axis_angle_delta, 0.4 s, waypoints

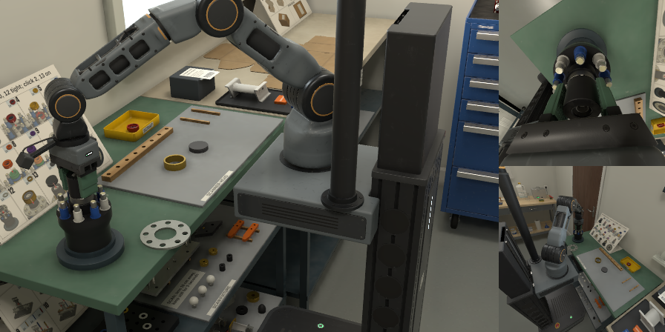R 430 393 985, 0 0 -100, 97 -25 0, 45. Base. Camera -353 1289 1626, 36 -80 -47, -92 -40 -3

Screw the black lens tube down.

position: 0.0 0.0 0.0; rotation: 0.00 0.00 -1.00 16.1; gripper: 5.6
base: 0.0 0.0 0.0
